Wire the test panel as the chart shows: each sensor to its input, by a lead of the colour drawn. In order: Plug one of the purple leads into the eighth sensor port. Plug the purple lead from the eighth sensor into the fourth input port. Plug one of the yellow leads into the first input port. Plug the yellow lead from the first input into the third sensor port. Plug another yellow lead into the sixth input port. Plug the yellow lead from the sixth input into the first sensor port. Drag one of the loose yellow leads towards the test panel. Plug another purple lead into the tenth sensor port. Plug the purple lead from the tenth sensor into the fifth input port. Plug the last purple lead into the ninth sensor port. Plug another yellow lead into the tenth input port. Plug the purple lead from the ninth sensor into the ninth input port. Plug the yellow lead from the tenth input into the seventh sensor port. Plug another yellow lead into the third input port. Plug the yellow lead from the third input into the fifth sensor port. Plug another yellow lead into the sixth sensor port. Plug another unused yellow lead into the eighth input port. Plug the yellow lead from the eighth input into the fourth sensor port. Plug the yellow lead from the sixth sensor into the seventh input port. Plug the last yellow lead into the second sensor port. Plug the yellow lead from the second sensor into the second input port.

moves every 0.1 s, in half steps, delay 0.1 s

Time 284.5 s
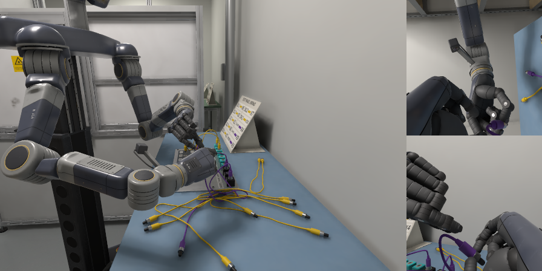C514 R498559410524549584580440512002t521535606i518558608m506545563r490544556l478542550e393545380 L491546414561555444556520580012t514472625i515434626m507456575r490460566l479461560e432557513

Rt500511495i502491495
hold
Rt500511494
Ri502490494 L499496504
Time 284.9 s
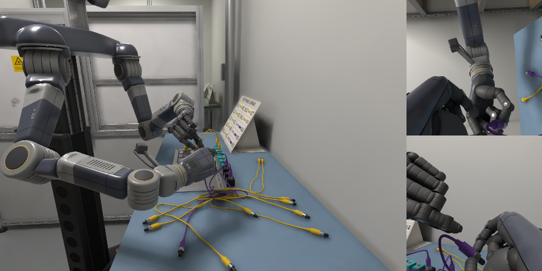C514 R498559409524549584580441511001t521535606i519558608m506545563r490544556l478542550e392545380 L491546414561555444556520580012t514472625i515434626m507456575r490460566l479461560e432557513

hold
L499496504
hold
hold
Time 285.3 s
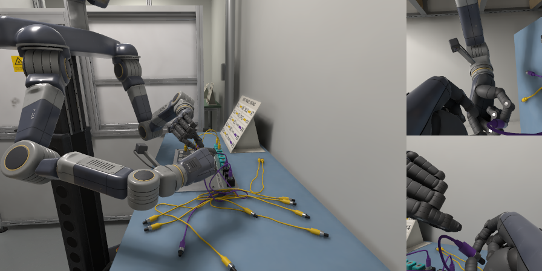C514 R498559409524549584580441511001t521535606i519558608m506545563r490544556l478542550e392545380 L491546414561555444556520580012t514472625i515434626m507456575r490460566l479461560e432557513

L507502501499508510500
L514508499500516518500
L514516496501512514500
L505524491
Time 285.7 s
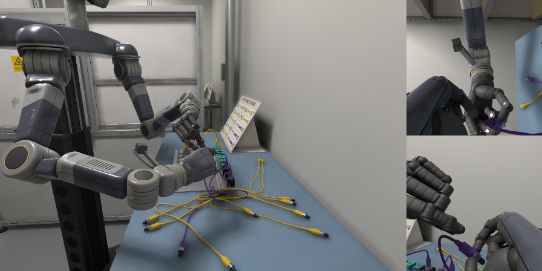C514 R498559409524549584580441511001t521535606i519558608m506545563r490544556l478542550e392545380 L493547414553560440560525576012t514472625i515434626m507456575r490460566l479461560e436555512

L501524490
L498520493
L500512497
L500506500
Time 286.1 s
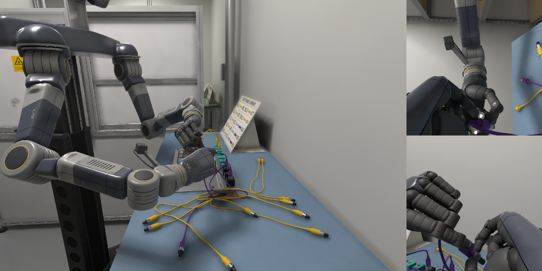C514 R498559409524549584580440511001t521535606i519558608m506545563r490544556l478542550e392545380 L494552411552561439560525576012t514472625i515434626m507456575r490460566l479461560e436555511

L500502500
hold
hold
hold
Rt499511495
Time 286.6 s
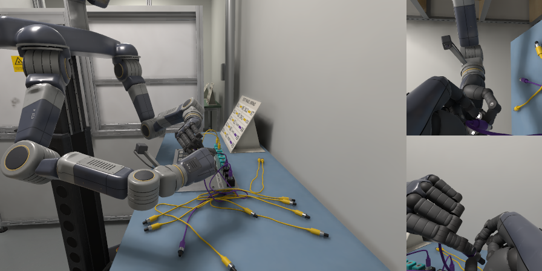C514 R498559409524549584580441511001t521535606i519558608m506545563r490544556l478542550e392545380 L494553411552561439560525576012t514472625i515434626m507456575r490460566l479461560e436555511

Lt501496500i500503500
Lt500493500i500505500
Li500506500
Lt500494500i501506500
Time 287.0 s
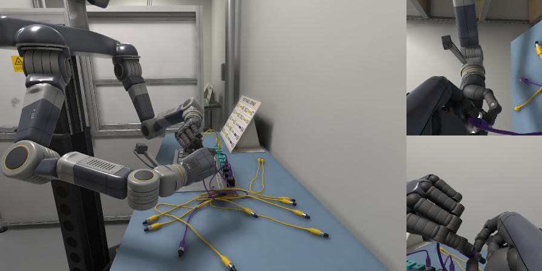C514 R498559409524549584580441511001t519535606i519558608m506545563r490544556l478542550e392545380 L494553411552561439560525576008t515469625i515436626m507456575r490460566l479461560e436555511

Lt501494500i501506500
Lt501497499i501503499
Lt501487495i502513495m500500498r500500498l500499498
Lt502478491i504521491m500500497r500500497l501500497
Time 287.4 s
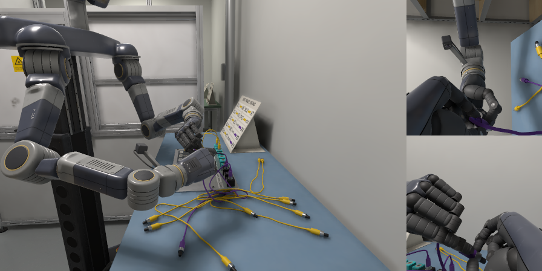C514 R498559409524549584580441511001t518535606i519558608m506545563r490544556l478542550e392545380 L494553411552561439560525576002t515465625i516440626m507456575r490460566l479461560e436555511

Lt503474489i505525489m500500497r500500497l501500497
Li503524489m500500497r500500497l501500497
Li503525489m500500497r500500497
Rt502509495i501491495 Lt503478491i504522490m500500497r500500497l500500498
